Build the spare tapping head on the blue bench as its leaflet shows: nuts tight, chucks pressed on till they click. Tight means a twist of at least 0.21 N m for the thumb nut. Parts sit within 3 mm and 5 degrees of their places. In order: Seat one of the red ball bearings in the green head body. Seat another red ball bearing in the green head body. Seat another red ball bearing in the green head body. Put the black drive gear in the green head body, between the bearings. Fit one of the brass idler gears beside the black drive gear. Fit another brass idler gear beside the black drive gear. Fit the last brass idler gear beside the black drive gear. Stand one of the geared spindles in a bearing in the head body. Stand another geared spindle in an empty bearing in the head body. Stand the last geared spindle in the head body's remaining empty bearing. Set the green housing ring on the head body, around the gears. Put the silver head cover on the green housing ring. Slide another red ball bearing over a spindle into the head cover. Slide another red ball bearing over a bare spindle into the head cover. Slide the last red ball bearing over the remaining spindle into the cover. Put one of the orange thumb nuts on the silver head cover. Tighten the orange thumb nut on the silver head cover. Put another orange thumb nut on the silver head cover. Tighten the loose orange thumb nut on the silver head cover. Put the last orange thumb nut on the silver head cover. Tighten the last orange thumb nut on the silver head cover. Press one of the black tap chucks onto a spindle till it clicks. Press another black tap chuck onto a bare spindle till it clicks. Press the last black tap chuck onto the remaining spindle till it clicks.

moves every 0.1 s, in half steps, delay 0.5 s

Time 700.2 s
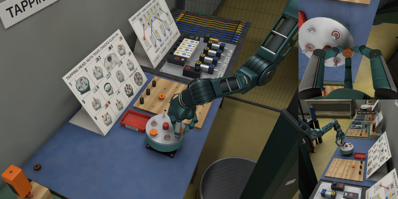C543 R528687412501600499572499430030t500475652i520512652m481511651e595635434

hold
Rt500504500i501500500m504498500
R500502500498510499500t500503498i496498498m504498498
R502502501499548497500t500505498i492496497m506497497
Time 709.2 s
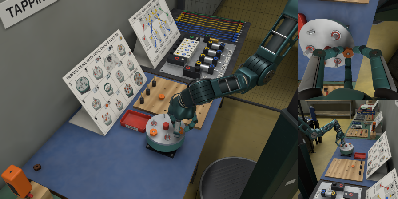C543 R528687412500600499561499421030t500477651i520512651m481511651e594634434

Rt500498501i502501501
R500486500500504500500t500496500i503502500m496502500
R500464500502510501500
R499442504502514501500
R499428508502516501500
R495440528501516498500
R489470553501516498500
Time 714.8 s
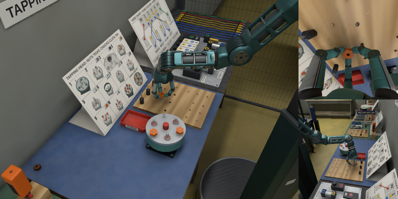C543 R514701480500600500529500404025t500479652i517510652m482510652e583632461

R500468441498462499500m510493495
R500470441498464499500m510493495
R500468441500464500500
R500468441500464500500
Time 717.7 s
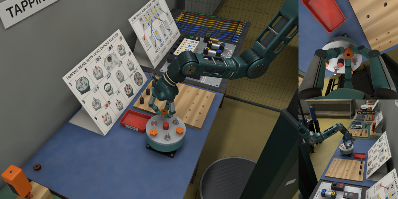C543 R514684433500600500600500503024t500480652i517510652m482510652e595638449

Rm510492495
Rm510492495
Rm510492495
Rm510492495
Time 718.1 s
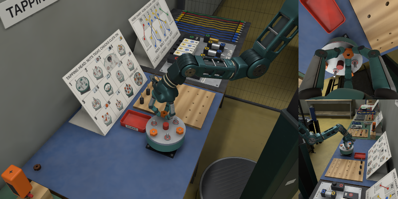C543 R514686433500600500600500503025t500480652i517510652m482510652e595638449

Rm510492495
R502500501m510492495
Rm510492495
Rm510492495
Rm510492495
Rm509492495
R502500501500502500500t500511495i488492494m512490493
R502502501500536500500t500512495i487491493m514489493
R502502501501580498500t500513494i486491492m514489492
R502500501501604498500i486491493m514489492
R502500501500610500500i487491493m514489492
R502500501502610501500i487491493m514489492
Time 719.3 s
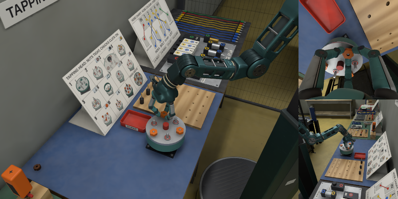C543 R514687433500600500600500502024t500479652i517510652m482510652e595638449

R502500501502610501500i487491493m514489492
R500500500500610500500i487491493m514488492
R500500500501610498500i487491493m514488492
R500500500501610498500i487491493m514488492
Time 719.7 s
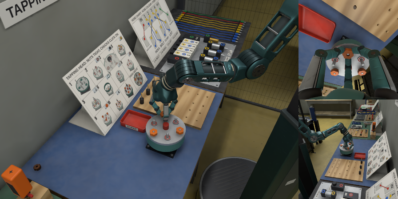C543 R514687433501600499585499447024t500480652i517510651m482510652e592636445

R500500500500606500500t500511495i489492494m512490493
R501500503500572500500t500505498i495497498m505496498
R501500503501524498500t500499500i500500501m499500500
R499500502501468498500i501500500
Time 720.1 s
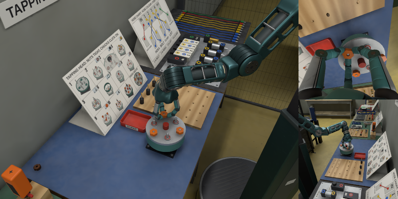C543 R514687433500600499519499402024t500480652i517510651m482510652e581628439

R500500500500420500500t500498500i501501500m499501500
R502500501499396502500t500498500i501501499m498501500
R502500501499390502500t500497500i501501499m498501500
R502500501500390500500t500498500
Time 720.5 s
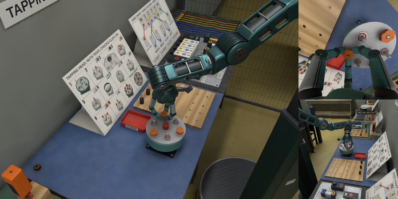C543 R514687433500600500458500409025t500480652i518510652m482511652e568614437

R502500501502390501500i502501500
R499500502499390502500t500499500i502501501m499501500
R499500502499392502500i502501501
R501500503499392502500
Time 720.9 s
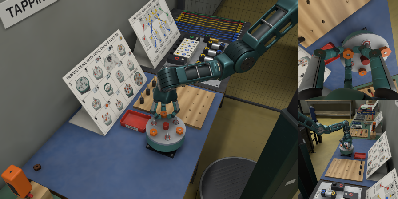C543 R514687433500600499515499401030t500477652i519511652m479512652e576623438

R502500501499394502500t500501500i499500500m501499500
R500500500499428502500t500504500i496498500m504498500
hold
Rt500504500i496498500m504498500
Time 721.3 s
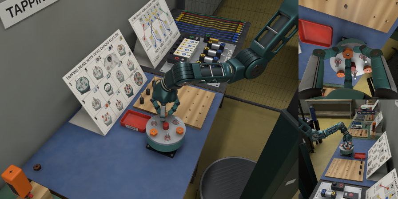C543 R514687433501600500583499444034t500475652i521512652m478512652e589634443

R500500500498506499500t500501499i498499499m502499499
R502500501499540497500t500504498i494497497m506496497
R502500501501580498500t500508497i490494495m510494495
R501500498502602501500t500510496i489494495m512493494
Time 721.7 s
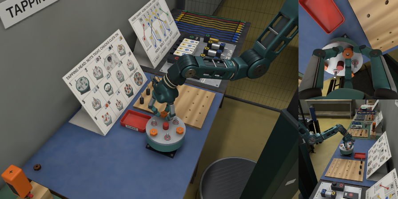C543 R514687433499600500600500502030t500477652i520512652m480512652e595638449

R499500497502608501500t500511495m513492493
R498500499500610500500t500512495i488493494m514491493
R500498500500610500500t500512495
R500498500500610500500m514491493
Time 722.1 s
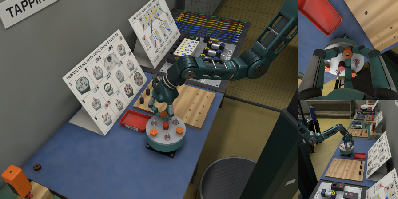C543 R514687433501600499598499482026t500477652i517510651m481511652e595638448

R497498501501608498500m514491492
R499498502501608498500
R499498502500606500500
R501498503500572500500
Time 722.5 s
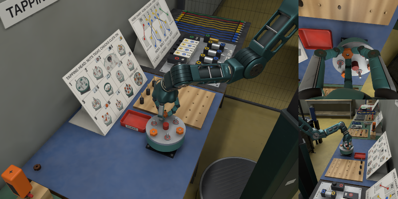C543 R514687433500600499556499417024t500478652i516509651m482510652e587633442

R501498504501530498500
Rm514490492
R503498503m514490492
Rm514490492
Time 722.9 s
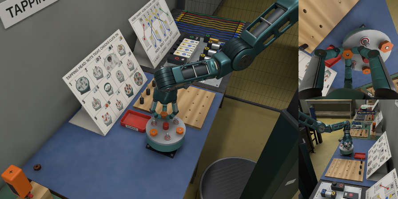C543 R514687433500600500479500402024t500478652i516509651m482510652e574620437

Rm514490492
Rt500510496i489493495m512492494
R501496503t500504499i495497498m505496498
R501494503500494500500t500499500i501500500m499500500
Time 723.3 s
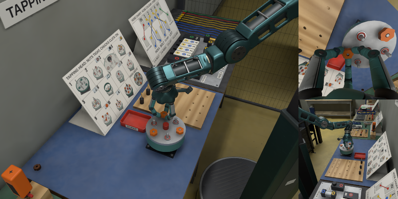C543 R514687433500600501457501410024t500479652i517510651m482510652e567612437

R501496503497460501500t500499500
R502498501497418501500t500498499i501500499m499501499
R503500499499396502500t500498499i501500499m498501499
R502500501500390500500t500497500i502501500m498501500
R500500500500390500500t500498500
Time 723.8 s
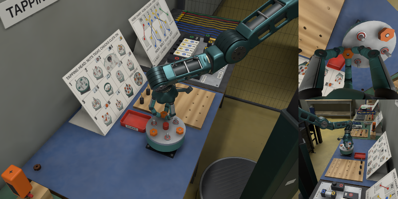C543 R514687433500600500457501410026t500478652i517510652m481511652e567612437

R500500500499390502500i502501500
R500500500499392502500t500499500i502501500m499501500
R502500501499392502500t500499501i502501501m498501501
R501500503499392502500t500499501i502501501
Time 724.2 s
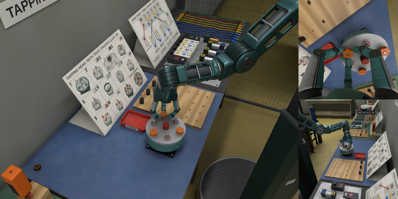C543 R514686433500600500515499401030t500476651i519511652m479512651e577623438

R501502503499394502500i500500501m500500501
R499502502499428502500t500504500i496497500m504498500
R499504502m505497500
R500504500t500505500i495497500m505497500
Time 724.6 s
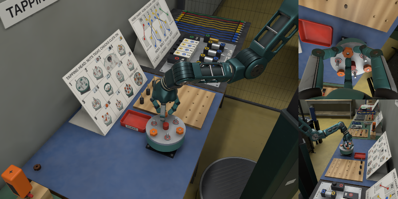C543 R514686433501600500583499444034t500474651i521512652m478513652e589634443

R500504500500506500500t500504500m504498500
R502502501501540498500t500503499i496497498m505497498
R503502499501580498500t500507496i490494494m511494494
R501502498500602500500t500512494i484491491m516491491
